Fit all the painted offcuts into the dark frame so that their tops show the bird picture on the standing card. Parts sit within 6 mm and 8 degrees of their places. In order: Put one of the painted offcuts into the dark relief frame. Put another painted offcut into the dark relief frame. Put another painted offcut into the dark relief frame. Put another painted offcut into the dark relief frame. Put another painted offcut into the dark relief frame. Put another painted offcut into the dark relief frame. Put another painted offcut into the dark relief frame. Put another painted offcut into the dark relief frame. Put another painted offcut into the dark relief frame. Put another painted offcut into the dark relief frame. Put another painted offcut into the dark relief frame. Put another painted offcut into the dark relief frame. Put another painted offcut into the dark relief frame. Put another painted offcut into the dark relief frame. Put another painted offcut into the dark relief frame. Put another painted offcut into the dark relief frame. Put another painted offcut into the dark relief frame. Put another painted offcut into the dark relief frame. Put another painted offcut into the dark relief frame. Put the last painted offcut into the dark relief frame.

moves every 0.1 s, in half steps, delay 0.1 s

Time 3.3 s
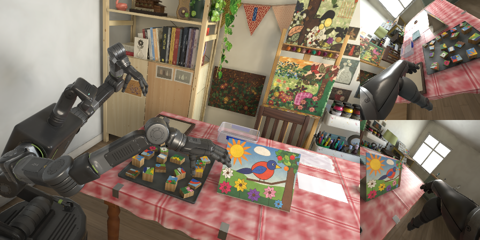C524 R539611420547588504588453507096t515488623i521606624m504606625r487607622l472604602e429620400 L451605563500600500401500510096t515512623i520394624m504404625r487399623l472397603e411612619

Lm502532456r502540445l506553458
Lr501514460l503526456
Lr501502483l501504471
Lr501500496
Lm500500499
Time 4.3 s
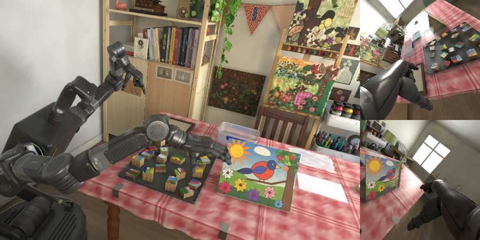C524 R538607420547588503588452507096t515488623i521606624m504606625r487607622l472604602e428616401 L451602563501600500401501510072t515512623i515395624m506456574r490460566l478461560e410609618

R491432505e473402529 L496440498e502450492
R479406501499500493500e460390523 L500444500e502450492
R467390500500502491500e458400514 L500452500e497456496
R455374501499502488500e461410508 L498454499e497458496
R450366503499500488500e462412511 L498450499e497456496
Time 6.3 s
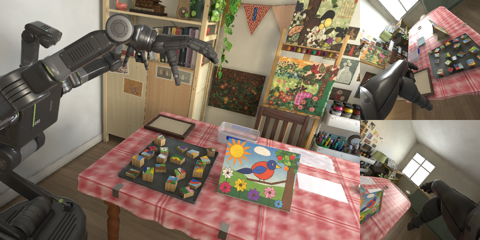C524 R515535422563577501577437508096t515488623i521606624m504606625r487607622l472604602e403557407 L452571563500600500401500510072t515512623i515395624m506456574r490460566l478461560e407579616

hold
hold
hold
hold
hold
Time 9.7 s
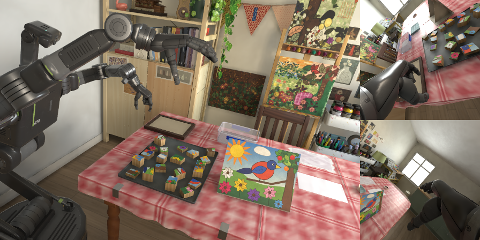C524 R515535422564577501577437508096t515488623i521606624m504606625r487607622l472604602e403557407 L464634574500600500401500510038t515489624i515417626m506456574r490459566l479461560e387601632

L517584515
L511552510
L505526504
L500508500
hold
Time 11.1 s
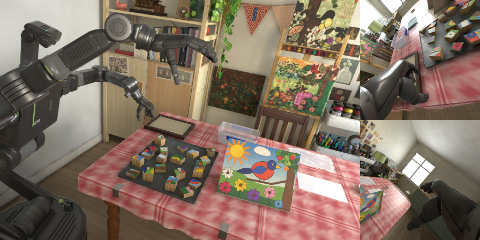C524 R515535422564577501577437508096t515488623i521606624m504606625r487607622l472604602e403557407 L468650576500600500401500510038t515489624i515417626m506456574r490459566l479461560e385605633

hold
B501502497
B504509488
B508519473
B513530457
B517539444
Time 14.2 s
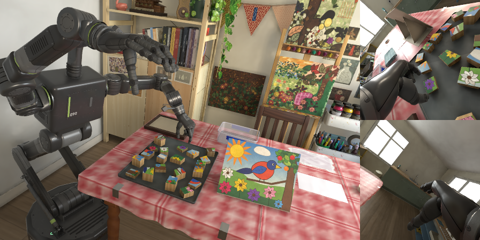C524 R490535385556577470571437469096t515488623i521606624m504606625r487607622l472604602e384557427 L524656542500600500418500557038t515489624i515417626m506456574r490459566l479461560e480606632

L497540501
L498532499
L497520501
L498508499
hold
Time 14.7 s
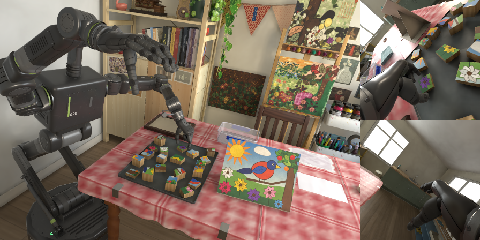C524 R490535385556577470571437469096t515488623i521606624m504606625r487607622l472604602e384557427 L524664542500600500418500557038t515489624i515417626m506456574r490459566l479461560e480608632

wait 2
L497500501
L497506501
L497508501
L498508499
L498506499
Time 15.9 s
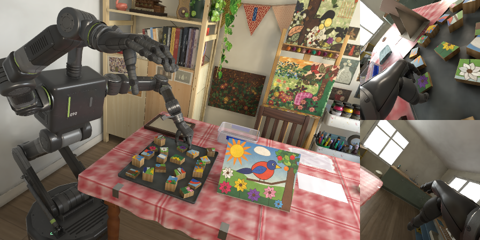C524 R490535385556577470571437469096t515488623i521606624m504606625r487607622l472604602e384557427 L524667542500600500418500557038t515489624i515417626m506456574r490459566l479461560e480609631

L497506501
L498506499
L498496499
hold
hold
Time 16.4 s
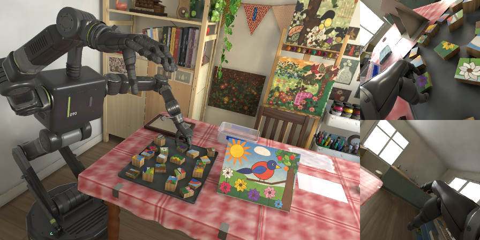C524 R490534385556577470571436469096t515488623i521606624m504606625r487607622l472604602e384557427 L524668542501600500418501557038t515490624i515417626m506456574r490459566l479461560e480609631

L497498501
hold
hold
L498496499t500494501i500504500
L498494499499500502500
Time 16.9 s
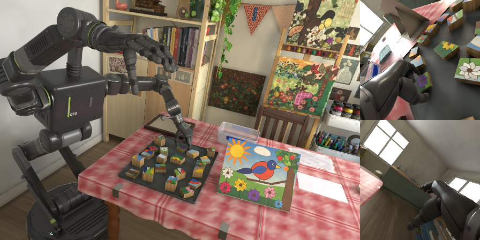C524 R490535385556577470571437469096t515488623i521606624m504606625r487607622l472604602e384557427 L524668542500600500418500557038t515490624i515417626m506456574r490459566l479461560e480609631

Lt500495500i500504500
Lt500497500i500505500
Lt500497500i500505500
Lt500497500i500505500
Lt500496500i500506500
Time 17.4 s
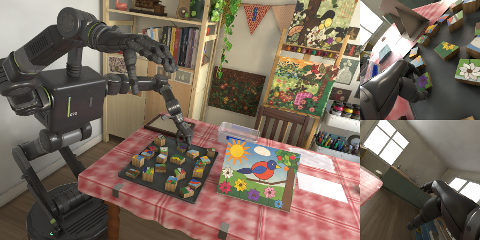C524 R490535385556577470571437469096t515488623i521606624m504606625r487607622l472604602e384557427 L524667542499600500418500557028t515483625i515423626m506456574r490459566l479461560e480609631

Lt500499500i500502500
Lt500495499i500506499m500500499r500500499l500500499
L497490501t501490498i501510498m500500497r500500497l500500497
L497476501501500498500t501487497i501512497l501500497
L496458503501506498500t501488498m500500497r500500497
L494446508501514498500t500487498i501512498m500500497r500500497l501499497
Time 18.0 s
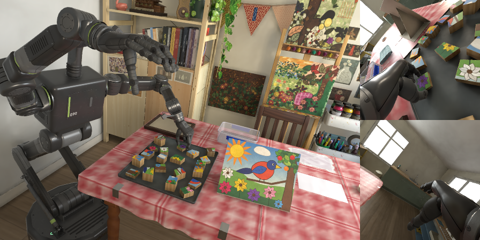C524 R490535385556577470571437469096t515488623i521606624m504606625r487607622l472604602e384557427 L524665542500600500418500557025t515481624i515426625m506456572r490459563l479461557e480609632

L491450515500530500500m500500497
L485470526502546501500m500500497r500500497
L482488534500560500500i501513498m500500497r500500497l500500498
L479496539500568500500
L479498541498574499500t501488498m500500497r500499497l500500498
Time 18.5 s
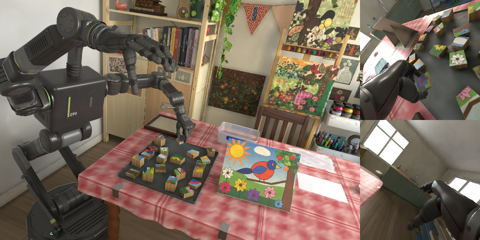C524 R490535385556577470571437469096t515488623i521606624m504606625r487607622l472604602e384557427 L521658547500600501441499581025t515481624i515426626m506456567r490459559l479460554e475606637

L479496541500578500500
L479498541500576500500
L478496543500576500500m500499498r499499499l500499499
L478498543500578500500
L476496542500578500500
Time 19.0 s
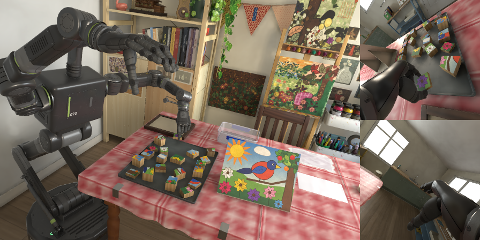C524 R490535385556577470571437469096t515488623i521606624m504606625r487607622l472604602e384557427 L517658557501600500497500600025t515481624i515426626m506456564r490458557l479459552e470604641

L476498542502578501500r500499499l500499499
L476498542502576501500
L476498542502578501500
L477498540502578501500
L479498541502576501500
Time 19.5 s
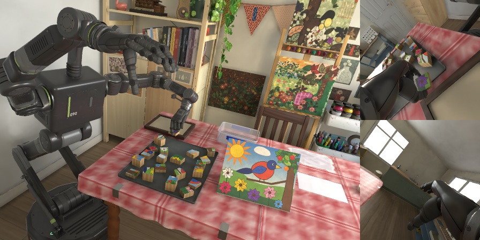C524 R490535385556577470571437469096t515488623i521606624m504606625r487607622l472604602e384557427 L512658567501600500556500583025t515481624i515426626m506455563r490457556l478458551e473605639

L478498543502576501500e521502479
L478498543502576501500
L476498542502578501500
L476498542503578499500
L478498543503578499500
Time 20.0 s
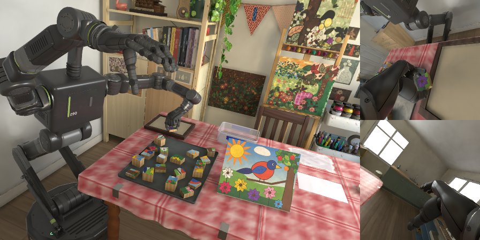C524 R490535385556577470571437469096t515488623i521606624m504606625r487607622l472604602e384557427 L507658577500600499594500535025t515481624i515426626m506455563r490457556l478458551e477606635

L479498541503576499500
L477498540502574501500
L478500536502566501500e503488499
L483504532503556499500e498480504
L487506523503540499500e498480504
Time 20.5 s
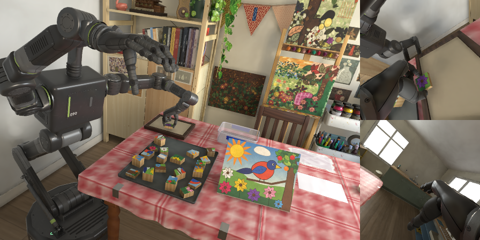C524 R490535385556577470571437469096t515488623i521606624m504606625r487607622l472604602e384557427 L502658586500600500598500478025t515481624i515426626m506455563r490457556l478458551e477606635

L491508514502524501500e499488502
L495508506500512500500
hold
hold
hold
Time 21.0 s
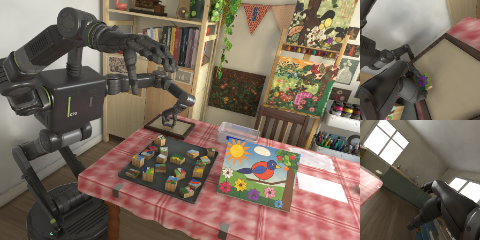C524 R490535385556577470571437469096t515488623i521606624m504606625r487607622l472604602e384557427 L501660589500600500593500463025t515481624i515426626m506455563r490457556l478458551e477603635

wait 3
L495498496502500501500
L492498494504500500500
L492498494
L495500497
L496506498
L497512501
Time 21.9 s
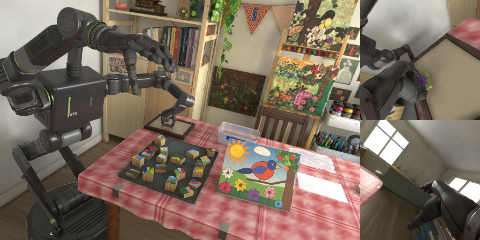C524 R490535385556577470571437469096t515488623i521606624m504606625r487607622l472604602e384557427 L500660588500600502593501463025t515481624i515426626m506455563r490457556l478458551e477604634

L497514501
L498512499
L498510499
L498506499
hold
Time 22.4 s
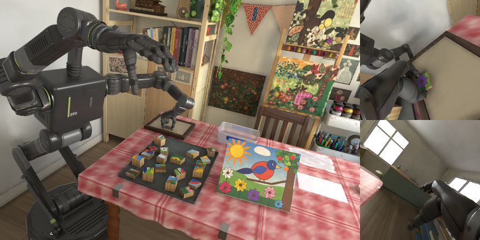C524 R490535385556577470571437469096t515488623i521606624m504606625r487607622l472604602e384557427 L500663588500600502593501463025t515481624i515426626m506455563r490457556l478458551e478604634

Lt500488498i502513497
hold
hold
L498500499t500494499i501507499
Lt501500500i499500500
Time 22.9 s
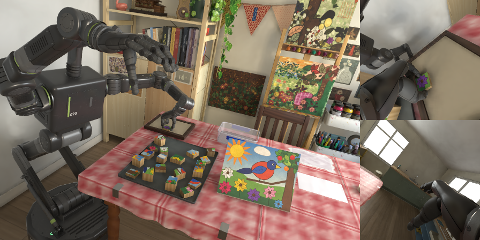C524 R490535385556577470571437469096t515488623i521606624m504606625r487607622l472604602e384557427 L500664588500600502593500463025t514481624i515426625m506455563r490457556l478458551e478604634

Lt500501500i499499500
Lt500502500i500498500
Lt500502500i500498500
Lt500503500i500497500
Lt500506500i500494500m500501504r500500503l500501503
Li500494500m500501507r500501504
Lt501505500i501495500m500502508r500502507l501502506
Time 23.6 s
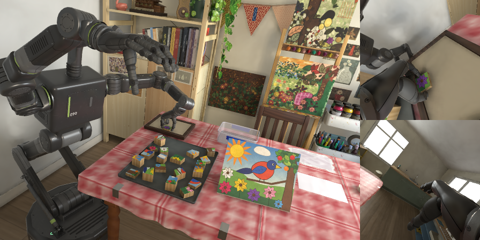C524 R490535385556577470571437469096t515488623i521606624m504606625r487607622l472604602e384557427 L500664588500600502593501463033t515486624i514421625m506456565r490458557l478459552e478604634

Li501499500m500500506l500501503
L497488501498500499500i501501500m500500504r500500504l500500503
L497474501496500500500t500499500i500502500m500499503r500501504l501501504
L500460496496496500500t500494500i500504500r500500503l501501503
L506456487497488501500t500489499i500508499m500500498r500500499l501501500
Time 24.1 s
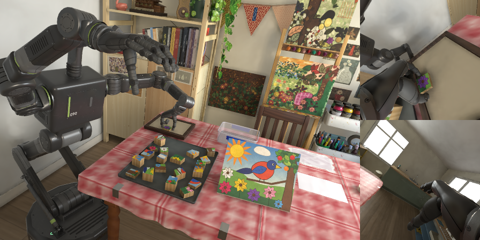C524 R490535385556577470571437469096t515488623i521606624m504606625r487607622l472604602e384557427 L500662588500600500593500463036t515489624i515419625m506456573r490460565l479461558e477604635

L517464473500474500500t500498500i500502500m500500501r500500501l500500501
L529478456500456500500t500502500i500497500m500500501
L541492442500440500500l500500501e530492463
L550496431500430500500
L555496426500424500500
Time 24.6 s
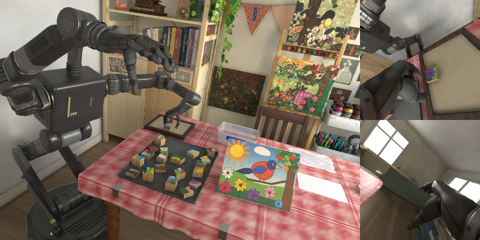C524 R490535385556577470571437469096t515488623i521606624m504606625r487607622l472604602e384557427 L507656579500600500600500493033t515486624i515420625m506456574r490460566l479461560e480603631

L555498422500422500500
L554498424498422499500
L555498422499420497500
L555496422499420497500e516496475
L555496422501420498500
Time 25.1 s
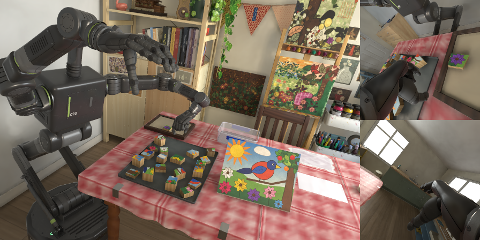C524 R490535385556577470571437469096t515488623i521606624m504606625r487607622l472604602e384557427 L520656561499600500585500553034t515487624i515419625m506456574r490460566l479461560e486603622

L556496423499422497500
L556498423499422497500
L556498423499420497500
L555498422498420499500
L555498422498420499500e512490475
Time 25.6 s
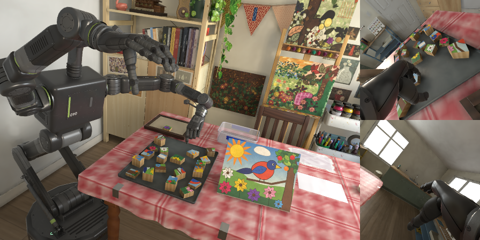C524 R490534385556577470571437469096t515488623i521606624m504606625r487607622l472604602e384557427 L534656543499600501536500593034t515487624i515419625m506456574r490460566l479461560e490603617

L555498422499422497500
L554496424499422497500
L552496423499422497500
L548496430499428497500
L540496439499440497500e514474451
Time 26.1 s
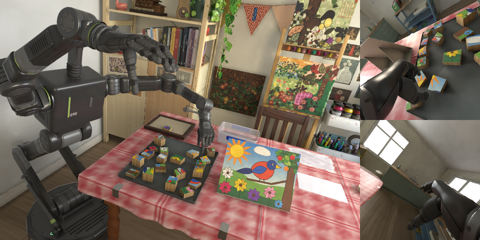C524 R490535385556577470571437469096t515488623i521606624m504606625r487607622l472604602e384557427 L547656526499600500474500597034t515487624i515419625m506456574r490460566l479461560e493600609

L529496456499456497500e511476459
L516498475501474498500e507486472
L507500490501488498500
hold
L498496499
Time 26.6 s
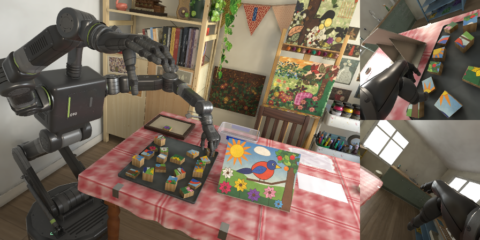C524 R490535385556577470571437469096t515488623i521606624m504606625r487607622l472604602e384557427 L553656518499600500449500586034t515487624i515419625m506456574r490460566l479461560e496596601

L497496501501500498500
hold
hold
L496508498
L496520498
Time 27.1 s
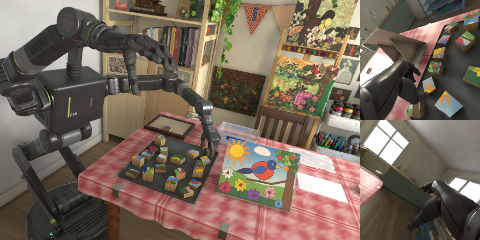C524 R490534385556577470571437469096t515488623i521606624m504606625r487607622l472604602e384557427 L553656518500600500449500586034t515487624i515419625m506456574r490460566l479461560e496596601

L496534498
L498540499
L497538501
L497532501t500496500i500503500
L497522501t500494500i500505500
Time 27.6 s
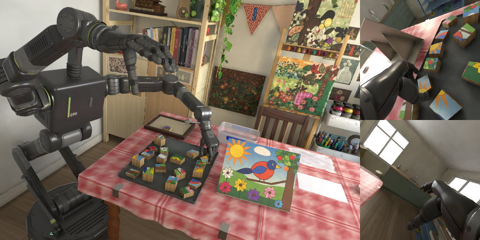C524 R490535385556577470571437469096t515488623i521606624m504606625r487607622l472604602e384557427 L553665518500600500449500586034t515487624i515419625m506456574r490460566l479461560e496599600

L497514501
Lt500496500i500505500
Lt499500500i500501500
Lt500496500i500505500m500500498r500500498l500500499
Lt500495499m500500497r500500497l501500497
Lt500494499i500506499
Lt500493499m500500497r500500497
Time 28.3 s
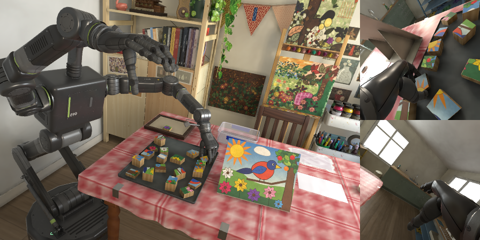C524 R490535385556577470571437469096t515488623i521606624m504606625r487607622l472604602e384557427 L553667518500600500449500586027t515482624i515424625m506456573r490460565l479461558e496601600

Lm500500497r500500497l500500498
Lm500500497l500500498
L498496499i501506500m500500497r500499497
L498484499m500500497l500499498
L498470499
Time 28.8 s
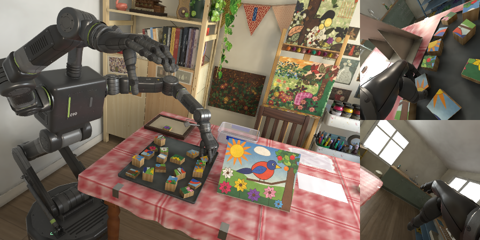C524 R490535385556577470571437469096t515488623i521606624m504606625r487607622l472604602e384557427 L553667518500600500449500586026t515481624i515424625m506456568r490460560l479461555e496601600

L496446503
L493434510501502498500e494470513
L486444529501508498500
L478468552500516500500
L469490585501524503500
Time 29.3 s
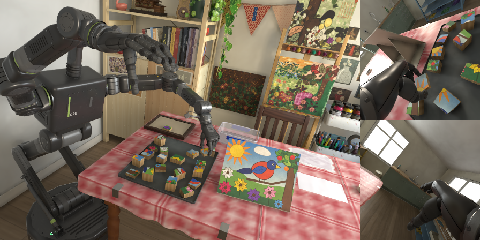C524 R490534385556577470571436469096t515488623i521606624m504606625r487607622l472604602e384557427 L552656521501600500452500588026t515481624i515424626m506456566r490459559l479460554e495596603

L460496609500532500500
L452498630500538500500
L448498639500542500500
L446496643501542503500
L446498643501542503500
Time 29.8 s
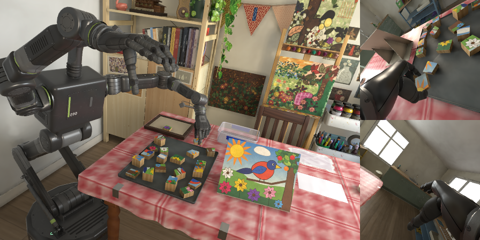C524 R490534386556577470571437469096t515488623i521606624m504606625r487607622l472604602e384557427 L542656548501600500477500597026t515481624i515424626m506456566r490459559l479460554e485600624

L445498640501542503500
L447498641502542501500
L447496641502542501500
L446498643502542501500
L449498637499542502500
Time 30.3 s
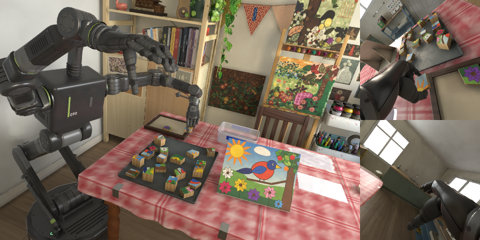C524 R490535385556577470571437469096t515488623i521606624m504606625r487607622l472604602e384557427 L529656581501600500511500599026t515481624i515424626m506456566r490459559l479460554e470603641

L450498629501540503500e458508533
L460498609501534503500e466508526
L466502586502526501500e474508517
L479502554502516501500e486502511
L486504529502510501500e494502504
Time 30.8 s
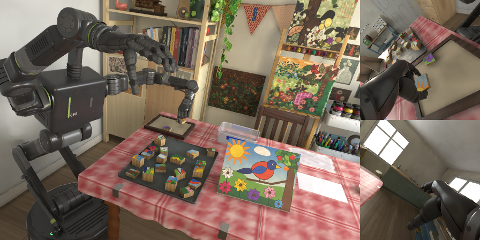C524 R490535385556577470571437469096t515488623i521606624m504606625r487607622l472604602e385558427 L520656606501600500537500593026t515481624i515424626m506456566r490459559l479460554e459605649

L495502511
hold
hold
hold
hold
Lt501494500r500499499l500499500 B499496505
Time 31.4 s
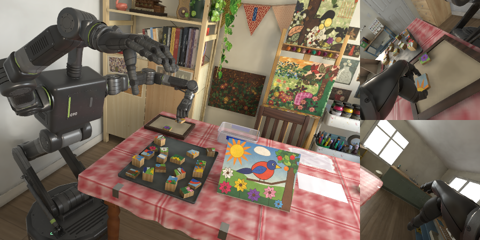C524 R490535385556577470571437469096t515488623i521606624m504606625r487607622l472604602e385558427 L519657609500600500540500592026t515481624i515424626m506456566r490459559l479460554e459605650

B498484519
B496468538
B495456553
B494450559
B494454554
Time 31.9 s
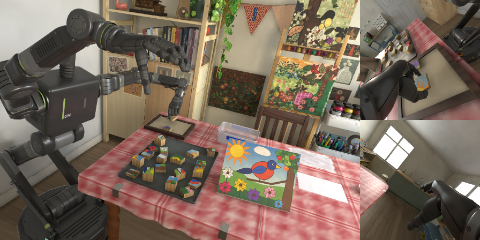C524 R498535389559577477574436477096t515488623i521606624m504606625r487607622l472604602e387558420 L501657615500600500529500596026t515481625i515424626m506456566r490458559l478459554e441605649

B495464542
B498481523
hold
hold
hold
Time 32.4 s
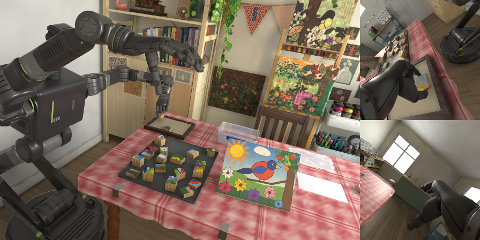C524 R505535393561577483576437485096t515488623i521606624m504606625r487607622l472604602e393558412 L485657618501600500519499598026t515481625i515424626m506456566r490458559l478459554e418605645

hold
hold
hold
hold
hold
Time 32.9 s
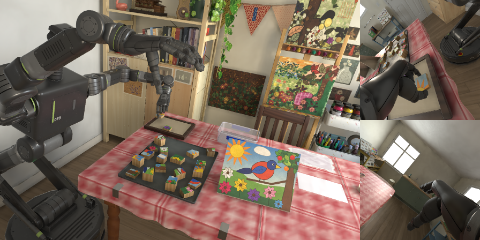C524 R504535393561577483576436485096t515488623i521606624m504606625r487607622l472604602e393558412 L485657618500600500519500598026t515481625i515424626m506456566r490458559l478459554e418605645

hold
hold
hold
R496498498 L498498499
L500502500498500499500
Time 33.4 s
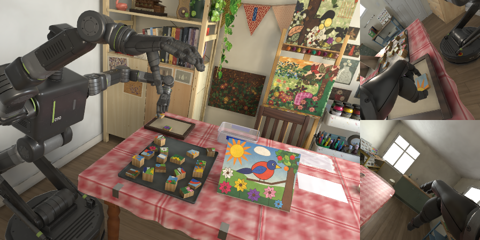C524 R505535394561577483576437485096t515488623i521606624m504606625r487607622l472604602e393558412 L486657618500600500519500598026t515481625i515424626m506456566r490458559l478459554e418605645

L500508500
L498514499
L496518498
L496522498
L498520499
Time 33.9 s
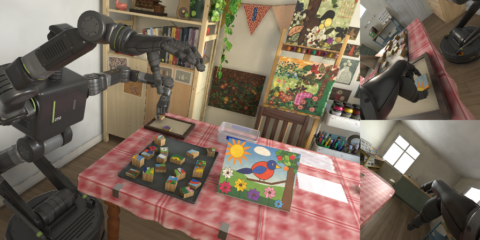C524 R505535394561577483576437485096t515488623i521606624m504606625r487607622l472604602e393558412 L486660618501600499519500598026t515481625i515424626m506456566r490458559l478459554e418605645

L498516499
L498510499
L498506499
hold
hold
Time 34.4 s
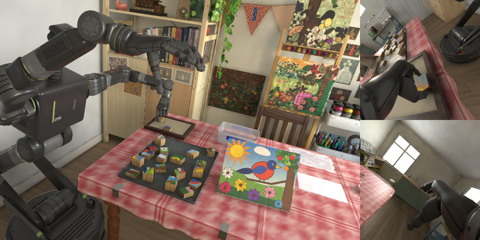C524 R505535394561577483576437485096t515488623i521606624m504606625r487607622l472604602e393558412 L486664618501600499519500598026t515481625i515424626m506456566r490458559l478459554e419605645

hold
Lt500496499i500505499
Lt500499500i500502500
Lt500501500i500499500
Lt500501500i500498500
Lt500502500i500498500
Lt500503500i500498500
Lt500505500i500496500
Lt500505500i500497500
Lt500503500
Lt500501500m500500504r500500502l500501502
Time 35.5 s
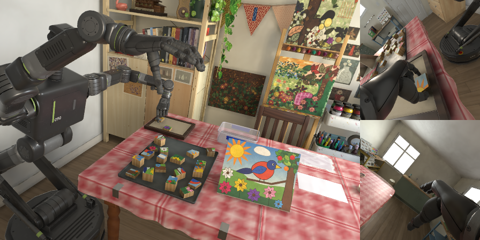C524 R505535394561577483576437485096t515488623i521606624m504606625r487607622l472604602e393558412 L486664618501600500519500598034t515487625i515419626m506456566r490458559l478459554e419605645

L496494498i500501500m500500506l500501504
L496484498t500499500m500500506l500500503
L498468495m500500504r500500502l500500502
L501450485l500500502
L503442466500496500500r499500502
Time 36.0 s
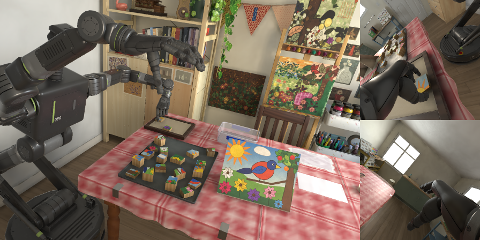C524 R505535394561577483576437485096t515488623i521606624m504606625r487607622l472604602e393558412 L486662618500600499519500598034t515487625i515420626m506456573r490458561l478460557e418605645

L507456435502492501500m500500501r499500502
L511478401502488501500
L516494373500486500500r500500502l501501501
L517498356497482501500
L517496347498482499500
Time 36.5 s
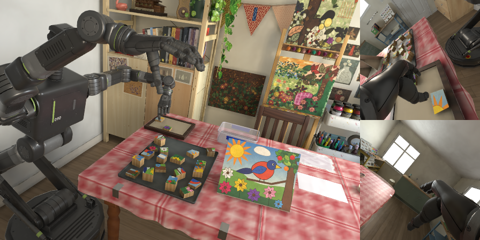C524 R505535394561577483576437485096t515488623i521606624m504606625r487607622l472604602e393558412 L488654602500600501513499599034t515487625i515420626m506456574r490458564l478460559e421604644

L516496344498480499500r500501501
L516496344498480499500
L519498343498480499500
L519496343498482499500r500501501e583490446
L518498345501482498500e585484436
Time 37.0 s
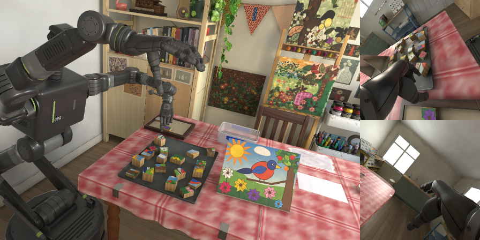C524 R505535394561577483576437485096t515488623i521606624m504606625r487607622l472604602e393558412 L493654566499600500497500600034t515487625i515420626m506456574r490459565l479461560e435603637

L517496347499482497500e585478427
L516498353499482497500e581482421
L515500374498484499500e568490426
L512504400498486499500e556494433
L507508437
